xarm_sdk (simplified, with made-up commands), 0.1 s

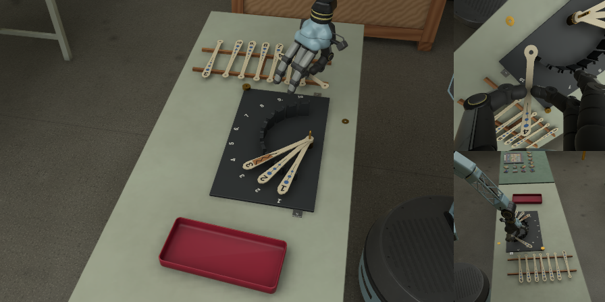R 545 -240 108, 13 9 -99, 84 52 16, 5, tips 0 -16 157, 30 95 176, 0 12 161, -30 95 176. Camera 855 937 1008, -3 -70 -71, -100 8 -4
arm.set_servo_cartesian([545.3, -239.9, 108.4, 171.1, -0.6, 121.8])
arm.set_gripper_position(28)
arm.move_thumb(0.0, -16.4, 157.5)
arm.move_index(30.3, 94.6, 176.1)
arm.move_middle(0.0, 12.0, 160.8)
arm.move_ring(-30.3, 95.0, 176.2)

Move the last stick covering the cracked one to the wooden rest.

arm.set_servo_cartesian([528.3, -276.6, 103.3, 171.1, -0.6, 112.3])
arm.set_gripper_position(0)
arm.move_thumb(0.0, -13.0, 155.8)
arm.move_index(30.3, 94.7, 176.1)
arm.move_middle(0.0, 3.7, 156.2)
arm.move_ring(-30.3, 94.9, 176.3)
